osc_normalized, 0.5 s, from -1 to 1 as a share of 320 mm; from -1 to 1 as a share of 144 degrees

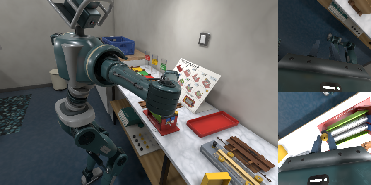R 290 -373 127, -1 0 -100, 49 87 -1, 22. L 272 350 175, 1 0 -100, 13 -99 0, 34. Base. Camera -242 -773 597, 57 67 -48, 77 -63 4

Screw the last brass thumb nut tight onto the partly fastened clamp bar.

[0.000, -0.002, -0.016, 0.000, 0.000, 0.000, 1.00, 0.000, 0.000, 0.000, 0.000, 0.000, 0.000, 0.38, 0.000, 0.000, 0.000]
